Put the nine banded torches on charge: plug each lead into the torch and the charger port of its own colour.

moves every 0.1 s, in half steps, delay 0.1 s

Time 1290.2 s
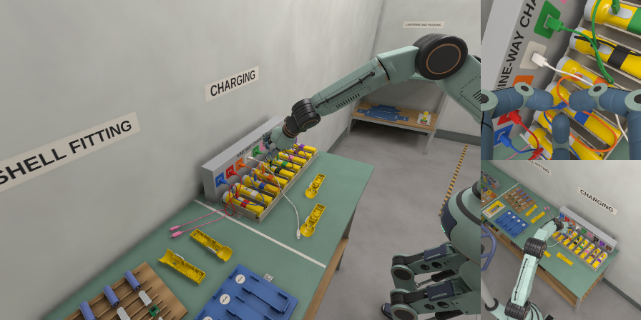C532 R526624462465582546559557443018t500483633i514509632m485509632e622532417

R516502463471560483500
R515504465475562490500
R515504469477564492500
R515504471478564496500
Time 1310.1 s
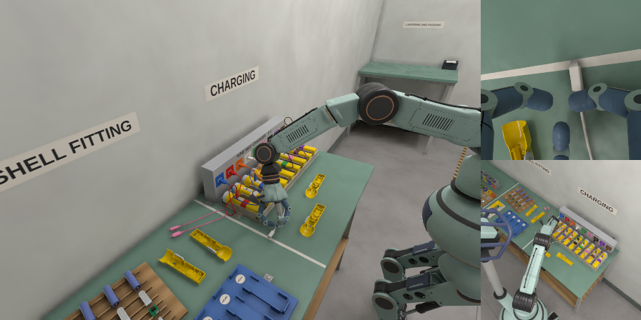C532 R526660397507584447489554584023t500483633i514509632m479512633e595559422

R514498497496518500500t500500501i501500500m504497500
Rt500499501i502501501m503498501
R502500500500502500500i503502502m503499502
Rt500499500m503498500
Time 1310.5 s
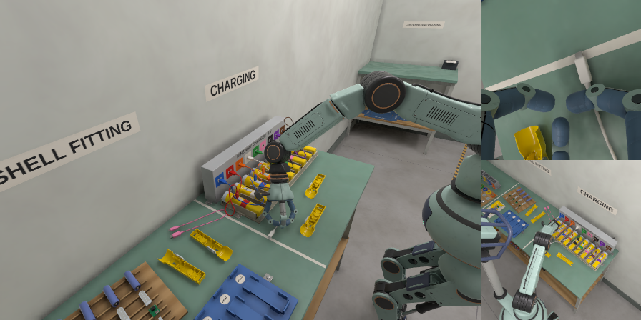C532 R528660397501583444498556583019t500484633i513508631m482510632e596555423

hold
R498500500500502500500m502499500
R498500500500510500500
R496500502500522500500
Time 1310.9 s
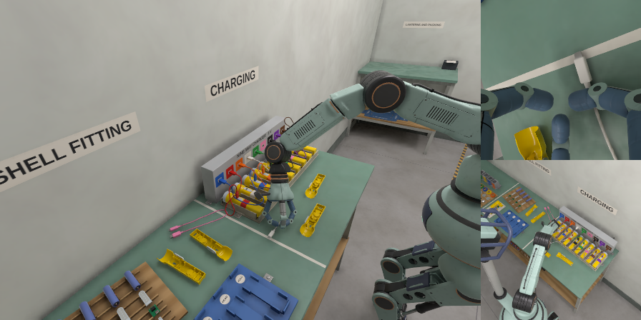C532 R528660396500583444500556583018t500483633i515508633m485509632e596555423

R496498504500534500500
R494498503500542500500
R494500501500546500500
R494500501500550500500
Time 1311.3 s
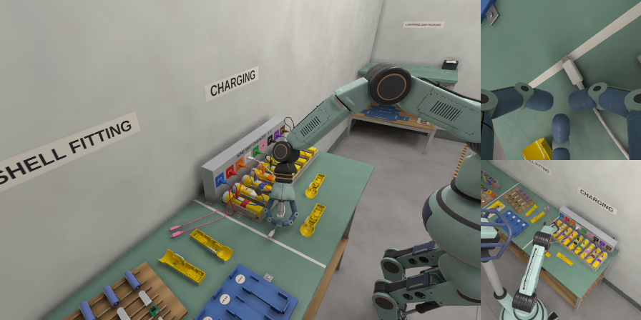C532 R527660397485583446522556580018t500483633i515508633m485509633e599550423

R494500503502552500500
R494500503502550500500
R492504503500544500500
R488510503500538500500
